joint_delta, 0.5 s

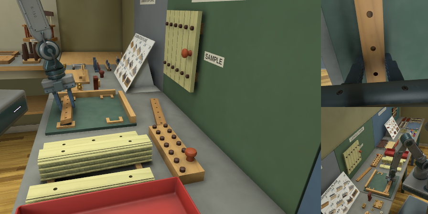R joints -64 27 -19 143 18 3 -74, 315 222 846, 20 1 -98, 95 23 20, 36. Torso joints 525. Base. Camera 581 -662 1212, 11 92 -38, 99 -10 5

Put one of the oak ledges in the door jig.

R553500554509502474495487 B500500499
